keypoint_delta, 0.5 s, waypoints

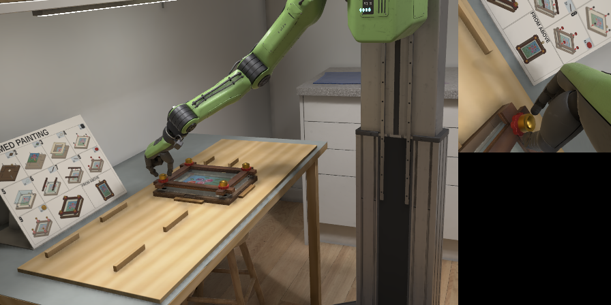R -256 564 1619, 6 95 32, -98 0 20, 16, tips 12 25 124, 15 67 126, 7 45 63, -10 43 56. Base. Camera 648, -2 30 95, 100 7 0

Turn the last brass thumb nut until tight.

R562517495363471539395471475t501500500i500501500m500500506r500498509 B500500500
